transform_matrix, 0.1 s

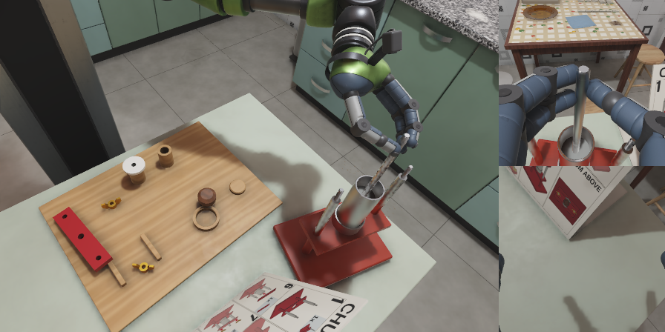R 568 -304 210, 51 38 -77, 78 -59 22, 126, tips 0 -75 146, 12 74 147, -12 74 147. L 646 323 350, 93 -18 -33, -20 -98 -2, 4, tips 0 11 145, 12 -10 147, -12 -10 147. Base. Camera 726 -43 677, -42 42 -80, 63 78 8
right matrix: 0.368 0.779 0.507 0.568 0.712 -0.587 0.385 -0.304 0.598 0.220 -0.771 0.210; gripper: 0.126; thumb: 0.000 -0.075 0.146; index: 0.012 0.074 0.147; middle: -0.012 0.074 0.147
left matrix: 0.315 -0.201 0.928 0.646 -0.087 -0.979 -0.183 0.323 0.945 -0.023 -0.326 0.350; gripper: 0.004; thumb: 0.000 0.011 0.145; index: 0.012 -0.010 0.147; middle: -0.012 -0.010 0.147
base: 0.000 0.000 0.000

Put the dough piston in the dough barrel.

right matrix: 0.368 0.779 0.507 0.568 0.712 -0.587 0.386 -0.304 0.598 0.219 -0.771 0.210
left matrix: 0.368 -0.203 0.907 0.646 -0.096 -0.979 -0.180 0.324 0.925 -0.021 -0.380 0.308; gripper: 0.000; thumb: 0.000 0.003 0.142; index: 0.012 -0.002 0.144; middle: -0.012 -0.001 0.143
